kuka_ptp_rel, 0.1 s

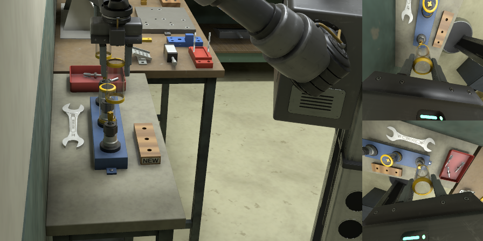R joints 123 -2 -123 69 -71 42 113, 596 -66 248, 0 0 -100, 71 -70 0, 42. L joints 130 22 -117 106 -69 32 -81, 502 179 249, 0 0 -100, -95 -32 0, 41. Torso joints 730. Base. Camera 210 1352 786, 10 -87 -48, -99 -15 7

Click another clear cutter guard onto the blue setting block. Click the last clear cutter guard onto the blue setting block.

R: PTP_REL {A1 -0.97, A2 0.10, A3 0.35, A4 0.94, A5 0.81, A6 -1.35, A7 1.30}
R: GRIP(32.5)
L: PTP_REL {A1 -1.18, A2 -0.25, A3 -0.41, A4 -0.13, A5 0.73, A6 -1.14, A7 0.24}
L: GRIP(1.5)
